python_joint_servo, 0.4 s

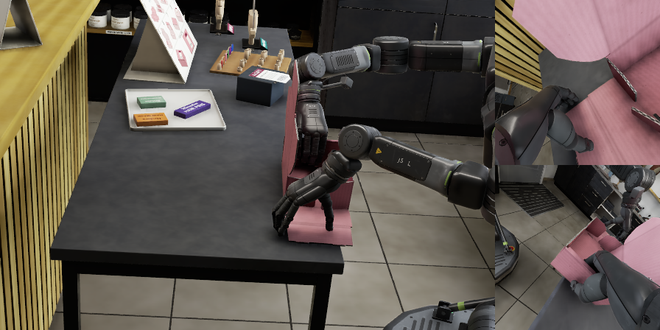R joints 92 -2 -84 59 113 -72 -63, 485 153 821, 0 1 -100, -48 88 1, 2, tips 17 44 121, 19 62 125, 3 60 124, -12 59 120, -27 58 109. L joints -42 81 51 118 63 -67 43, 415 477 819, -8 -3 -100, -95 -31 9, 85, tips 15 3 124, 21 -96 126, 4 -97 125, -13 -97 122, -27 -96 106. Torso joints 180. Base. Camera 121 1846 1614, 27 -86 -43, -94 -33 7
right.servo_j([1.614, -0.042, -1.470, 1.029, 1.977, -1.256, -1.094])
right.gripper.move(0.002)
right.move_thumb(0.017, 0.044, 0.121)
right.move_index(0.019, 0.062, 0.125)
right.move_middle(0.003, 0.060, 0.124)
right.move_ring(-0.012, 0.059, 0.120)
right.move_little(-0.027, 0.058, 0.109)
left.servo_j([-0.729, 1.410, 0.882, 2.052, 1.106, -1.169, 0.742])
left.gripper.move(0.085)
left.move_thumb(0.015, 0.003, 0.124)
left.move_index(0.021, -0.096, 0.126)
left.move_middle(0.004, -0.097, 0.125)
left.move_ring(-0.013, -0.097, 0.122)
left.move_little(-0.027, -0.096, 0.106)
torso.move(0.180)
base.move(0.000, 0.000, 0.000)

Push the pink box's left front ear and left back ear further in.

right.servo_j([1.606, -0.045, -1.479, 1.027, 1.971, -1.256, -1.096])
right.gripper.move(0.000)
right.move_thumb(0.020, 0.074, 0.104)
right.move_index(0.020, 0.040, 0.116)
right.move_middle(0.004, 0.051, 0.120)
right.move_little(-0.027, 0.059, 0.108)
left.servo_j([-0.732, 1.369, 0.883, 2.092, 1.078, -1.188, 0.756])
left.move_index(0.021, -0.097, 0.126)
left.move_middle(0.004, -0.097, 0.126)
left.move_little(-0.028, -0.098, 0.106)
